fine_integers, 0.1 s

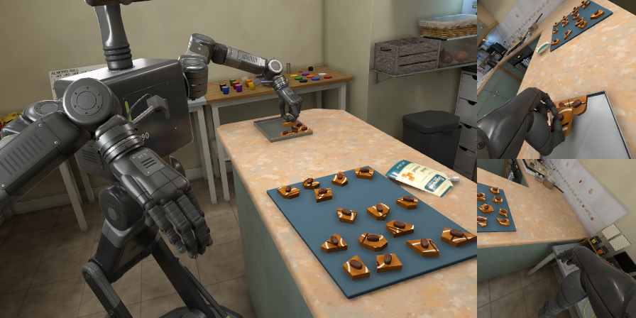R 398 -266 1133, 0 0 -100, 100 0 0, 96, tips 15 -12 123, 21 106 124, 4 106 125, -13 107 122, -28 104 102. L 100 659 960, 0 -1 -100, -96 29 0, 3, tips 18 -33 107, 19 -57 108, 7 -45 63, -10 -43 56, -22 -42 51. Base. Camera 773 -568 1458, -56 72 -42, 81 57 -10
39838,-26637,113321,22221,22207,12,9600,1494,-1203,12307,2112,10563,12425,394,10632,12533,-1255,10667,12163,-2816,10435,10224,10018,65850,95999,18752,-25176,110,290,1796,-3310,10661,1902,-5713,10847,658,-4488,6288,-1002,-4313,5575,-2199,-4209,5061,0,0,0

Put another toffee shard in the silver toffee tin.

39943,-26627,113306,22232,22220,-1,9600,1492,-1200,12307,2112,10562,12425,393,10631,12533,-1256,10666,12164,-2816,10434,10224,9240,66558,95172,19029,-25011,5,0,1882,-3956,10243,2040,-4792,10314,660,-4490,6280,-1014,-4335,5563,-2129,-4126,5128,6,-2,0
